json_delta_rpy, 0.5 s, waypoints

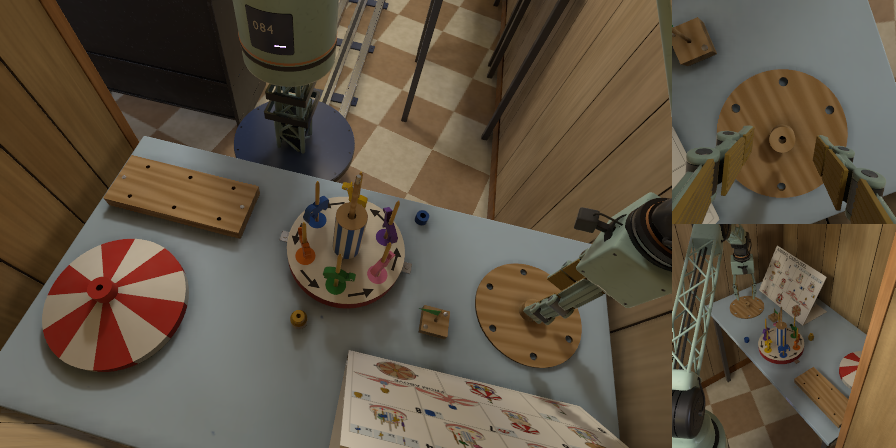R 679 715 97, -2 -3 -100, -87 49 0, 75. Camera 994 367 733, -48 -8 -88, -25 97 5

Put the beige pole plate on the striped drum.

{"arm": {"position": {"x": 3.4, "y": 4.3, "z": -53.3}, "rotation": {"roll": 1.6, "pitch": -1.1, "yaw": 0.0}}}
